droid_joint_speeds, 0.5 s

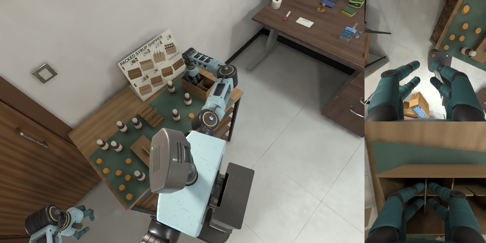R joints 115 100 -127 74 -91 77 -8, 309 -663 89, 0 0 -100, -95 30 0, 5, tips 19 -9 131, 19 13 131, -19 11 131, -19 -10 131. L joints -13 126 28 118 -54 83 -51, 386 274 329, 0 0 -100, 0 -100 0, 20, tips 19 18 131, 19 -18 131, -19 -18 131, -19 18 131. Torso joints 779. Base. Camera -62 119 1148, 27 -39 -88, -92 -36 -12

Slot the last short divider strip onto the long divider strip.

[0.03, 0.08, 0.45, 0.21, -0.17, 0.46, 0.11, 0.85, 0.000, -0.015, 0.000, 0.000, 0.007, -0.001, 0.000, 0.011, 0.000, 0.000, -0.012, 0.000, 0.00, 0.00, 0.00, 0.00, 0.00, 0.00, 0.00, 0.82, 0.000, 0.000, 0.000, 0.000, 0.000, 0.000, 0.000, 0.000, 0.000, 0.000, 0.000, 0.000, 0.000, 0.000, 0.000, 0.000]
